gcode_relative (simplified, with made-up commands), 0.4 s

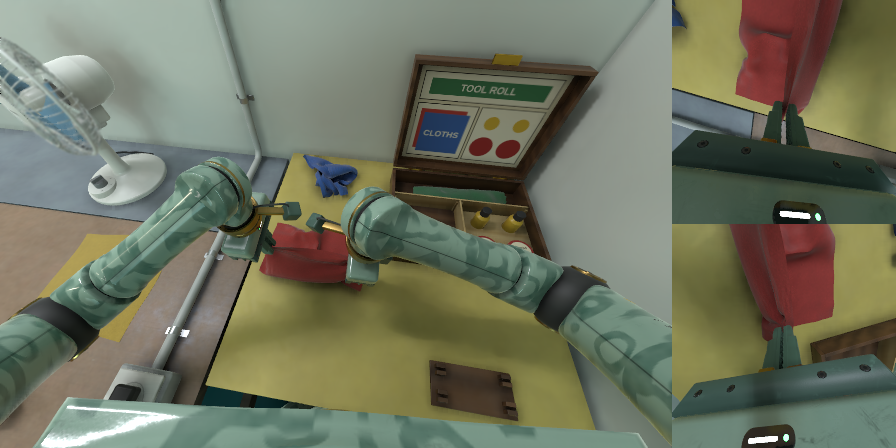R 397 -25 855, 22 7 -97, 97 -9 21, 2. L 423 156 864, 19 -10 -98, -97 11 -20, 8. Base. Head 3 54. Camera 152 4 1329, 58 3 -81, 5 -100 0

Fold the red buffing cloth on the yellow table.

T1 G91 G1 X17.2 Y-1.5 Z-7.4 A0.1 B1.7 C0.0 S0.4
T2 G91 G1 X24.3 Y-2.1 Z-9.4 A0.4 B2.1 C0.0 S6.3
